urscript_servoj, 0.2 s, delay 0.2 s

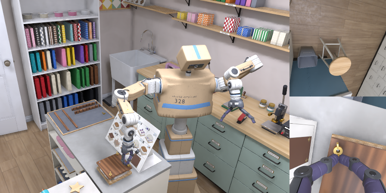R joints 100 52 -109 74 -78 7 162, 436 -463 944, 4 -1 -100, 64 -76 4, 0, tips 0 -5 146, 0 8 146. L joints 147 22 -116 113 -71 22 37, 420 205 1192, 41 7 -91, 68 63 36, 126, tips 0 101 127, 0 -100 130. Torso joints 547. Base. Camera 1578 -585 2031, -87 16 -48, 15 99 5
servoj([1.7374, 0.9083, -1.9031, 1.2987, -1.3547, 0.1175, 2.8344]) # right
rq_move(255) # right
set_thumb([0.000, -0.005, 0.146]) # right
set_index([0.000, 0.008, 0.146]) # right
servoj([2.5732, 0.3768, -2.0216, 1.9721, -1.2379, 0.3850, 0.6443]) # left
rq_move(0) # left
set_thumb([0.000, 0.101, 0.127]) # left
set_index([0.000, -0.100, 0.130]) # left
set_torso([0.547])
set_base([0.000, 0.000, 0.0000])

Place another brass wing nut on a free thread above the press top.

servoj([1.7350, 0.9060, -1.9035, 1.2960, -1.3528, 0.1183, 2.8315]) # right
rq_move(244) # right
set_thumb([0.000, -0.011, 0.146]) # right
set_index([0.000, 0.013, 0.147]) # right
set_thumb([0.000, 0.101, 0.126]) # left
set_index([0.000, -0.102, 0.129]) # left
set_base([0.000, 0.000, 0.0001])
